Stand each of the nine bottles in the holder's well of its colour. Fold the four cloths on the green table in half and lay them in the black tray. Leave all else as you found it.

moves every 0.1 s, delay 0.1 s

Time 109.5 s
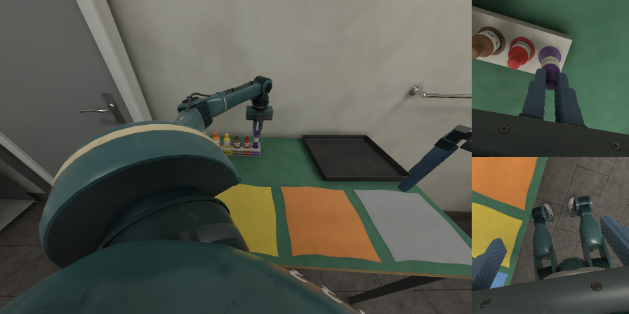C541 R565547271501600500550500413110e595506203 L523605407500600500600500501012e467555356 E560541

hold
L499500500
L499501499
L499502499
L499502499
L500503500
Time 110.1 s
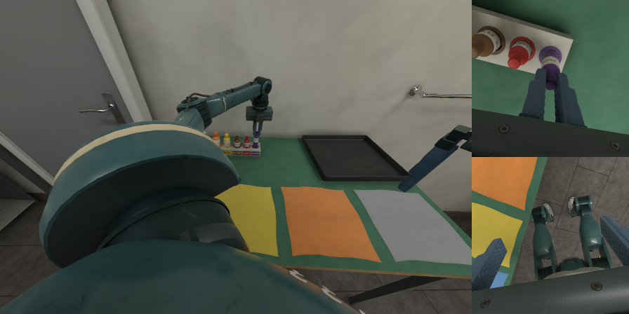C541 R565547271501600500550500413110e595506203 L522605407500600500600500501012e467555356 E560541

L500504500
L500505500
L500506500
L500508500
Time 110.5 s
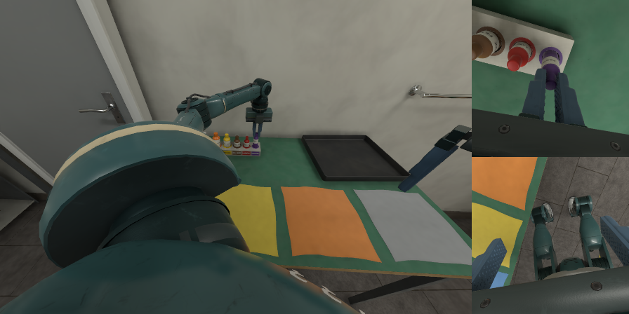C541 R565547271501600500550500413110e595506203 L522607407500600500600500501012e467556356 E560541

L500509500
L500509500
L500509500
L500507500
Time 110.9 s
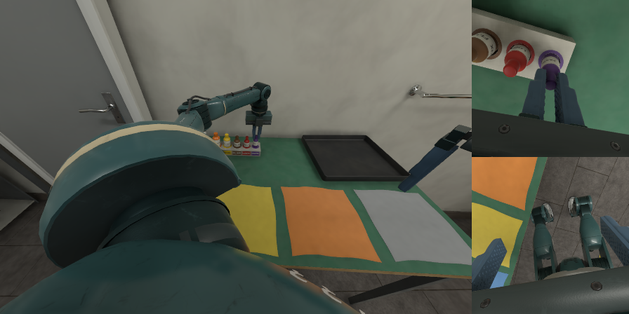C541 R565547271501600500550500413110e595506203 L522611407500600500600500501012e467557355 E560541

L500504500
L500503500
hold
hold
L500503500500500500513
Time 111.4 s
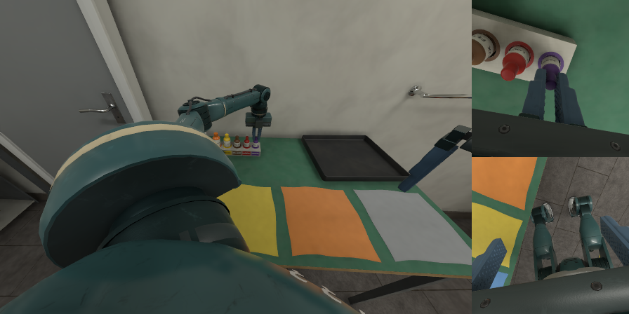C541 R565547271501600500550500413110e595506203 L522612407500600500600500501012e467557356 E560541

hold
hold
hold
hold
hold
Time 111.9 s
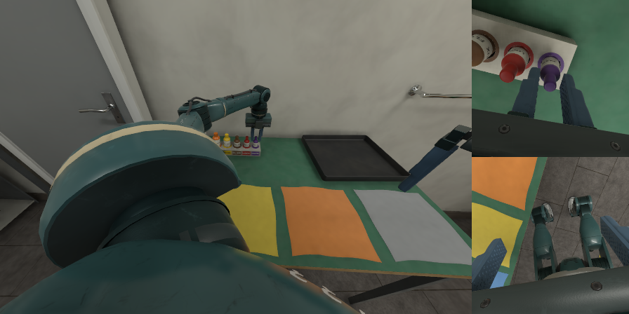C541 R565547271501600500550500413110e595506203 L522613407500600500600500501025e467558355 E560541

L500498500
L500494500
L500489500
L500485500
